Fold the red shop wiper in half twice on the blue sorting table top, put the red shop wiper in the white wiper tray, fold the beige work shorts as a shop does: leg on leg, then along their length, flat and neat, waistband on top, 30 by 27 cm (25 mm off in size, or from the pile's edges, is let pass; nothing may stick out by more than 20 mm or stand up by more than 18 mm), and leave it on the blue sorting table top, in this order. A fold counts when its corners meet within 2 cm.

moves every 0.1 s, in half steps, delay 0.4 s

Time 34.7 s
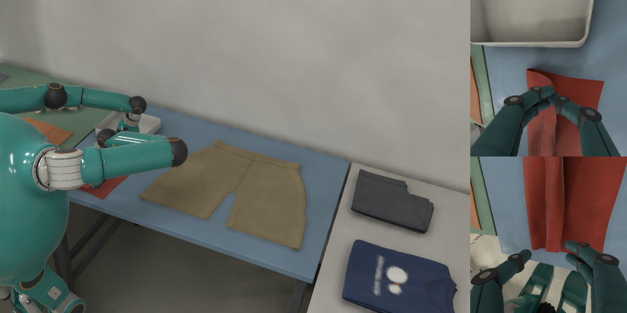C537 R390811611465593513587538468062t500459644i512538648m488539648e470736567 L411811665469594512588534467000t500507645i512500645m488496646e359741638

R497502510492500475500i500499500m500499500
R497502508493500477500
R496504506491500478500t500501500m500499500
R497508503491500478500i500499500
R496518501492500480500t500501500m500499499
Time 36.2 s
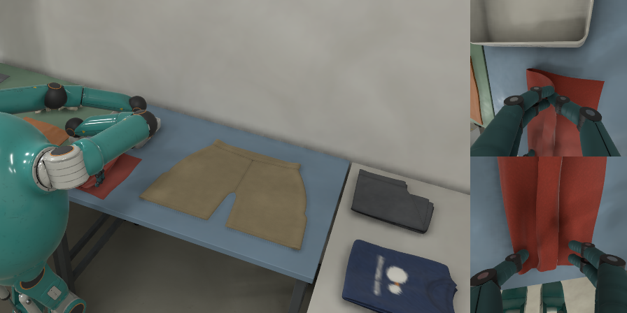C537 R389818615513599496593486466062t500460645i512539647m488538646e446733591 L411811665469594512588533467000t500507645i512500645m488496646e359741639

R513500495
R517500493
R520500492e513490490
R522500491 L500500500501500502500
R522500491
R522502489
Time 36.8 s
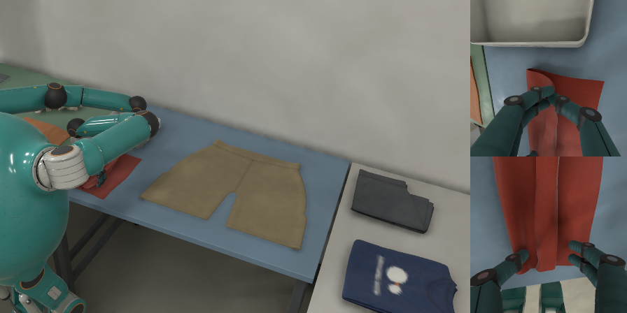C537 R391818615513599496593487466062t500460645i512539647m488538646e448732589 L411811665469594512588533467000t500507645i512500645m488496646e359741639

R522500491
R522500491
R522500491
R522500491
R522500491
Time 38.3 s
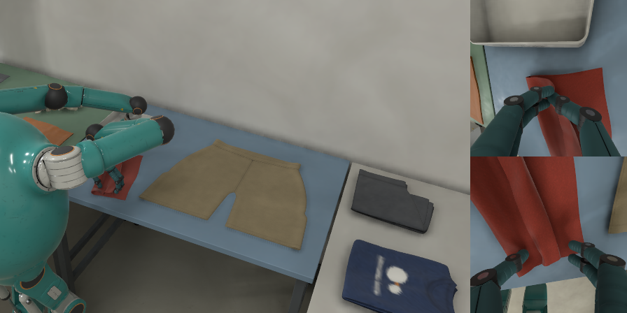C537 R409818608513599495593486466062t500460645i512539647m488538646e461729578 L411811665468594512588534467000t500507645i512500645m488496646e360741638

hold
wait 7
R493500503
R485500506
R480500508
R472500511
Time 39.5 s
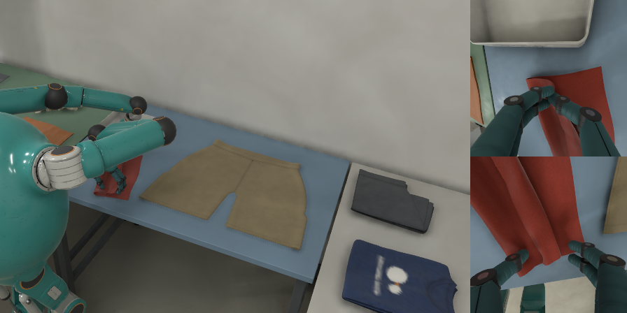C537 R411818607513599495593486466062t500460645i512539647m488538646e462729577 L411811665468594512588534467000t500507645i512500645m488496646e360741638

R466500513
R463500515
R461500515
R463500515
R465500514503500501500
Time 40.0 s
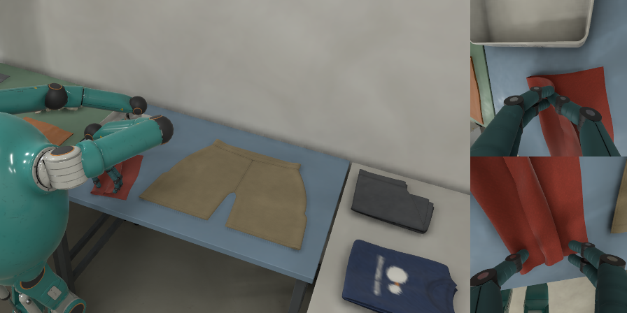C537 R405818609513599495593486466062t500460645i512539647m488538646e457730582 L411811665468594512588534467000t500507645i512500645m488496646e360741638

R468500512
R472500511
R476500509
R480500508
R483500507e481494512
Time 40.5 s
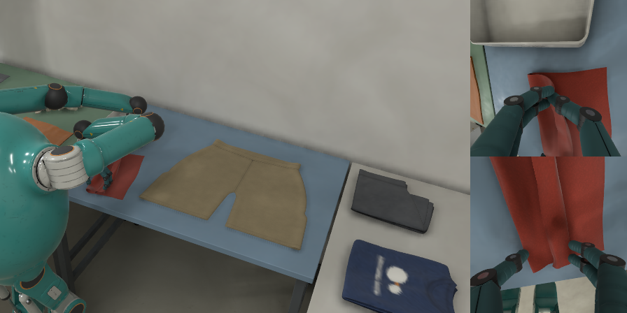C537 R395818613513599495593486466062t500460645i512539647m488538646e450732588 L411811665468594512588534467000t500507645i512500645m488496646e360741638

R487498505e487494510
R491498504
R494500502
R498496501
R500488500
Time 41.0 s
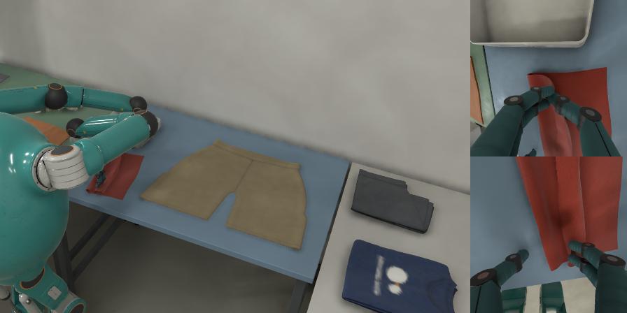C537 R389818616513599496593486466062t500460645i512539647m488538646e445732591 L411811665468594512588534467000t500507645i512500645m488496646e360741638

R500482500 L500500500
R500482500
R500488500
R500494500
hold
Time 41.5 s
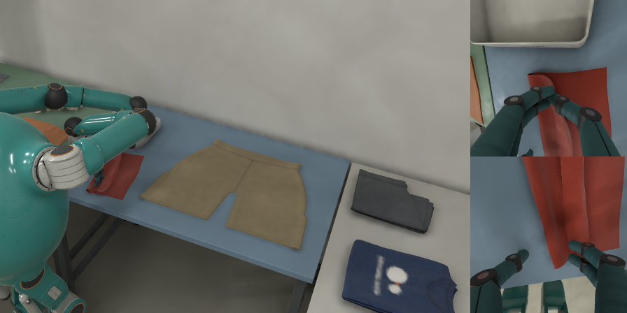C537 R388816616513599495593487466062t500460645i512539647m488538646e445731592 L411811665468594512588534467000t500507645i512500645m488496646e360741638

hold
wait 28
R504500500
R507498502
R511498502
R516498502500498500500
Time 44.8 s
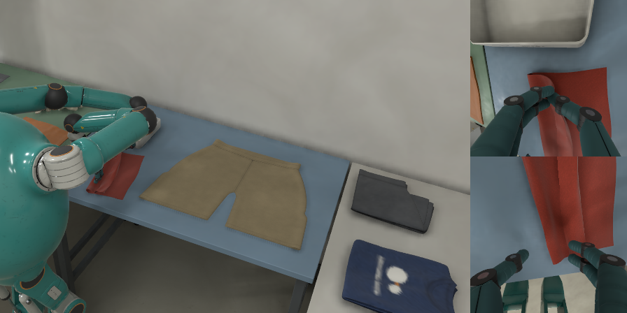C537 R388814616513599495593487466062t500460645i512539647m488538646e445730591 L411811665468594512588534467000t500507645i512500645m488496646e360741638

R520498503499496498500
R520498503
R523498504500496500500
R525498503
R525498503498496501500
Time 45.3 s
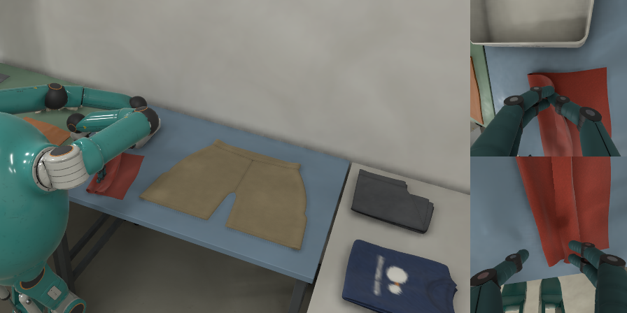C537 R392814616513599495594486467062t500460645i512539647m488538646e447729590 L411811665468594512588534467000t500507645i512500645m488496646e360741638

R525500503498496501500
R523500504500496500500
R521500505499496498500
R519500503499496498500
R518504502500496500500
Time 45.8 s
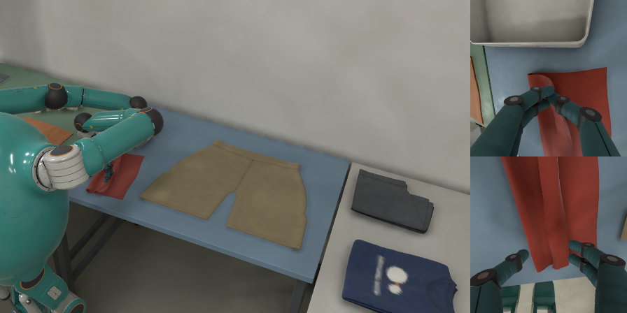C537 R398813617513599495595486471062t500460645i512539647m488538646e452728587 L411811665468594512588534467000t500507645i512500645m488496646e360741638

R515514500
R513522501
R515520500
R519512499
R523504498
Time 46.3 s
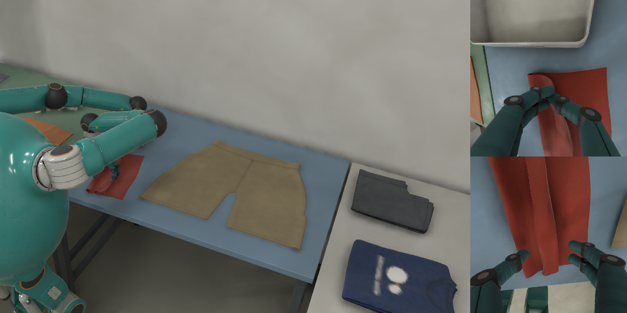C537 R403815618513599495596486474062t500460645i512539647m488538646e454728585 L411811665468594512588534467000t500507645i512500645m488496646e360741638

R525500497
R525500497
R525500497
R525500497
R525498497
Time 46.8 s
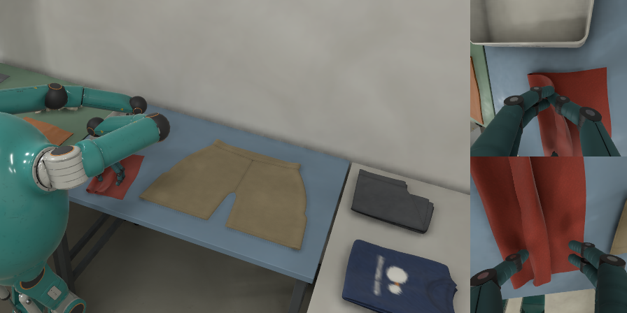C537 R410818618513599495595486474062t500460645i512539647m488538646e457729582 L411811665468594512588534467000t500507645i512500645m488496646e360741638

R520498496
R518500497
R516500496
R514500497
R510500498
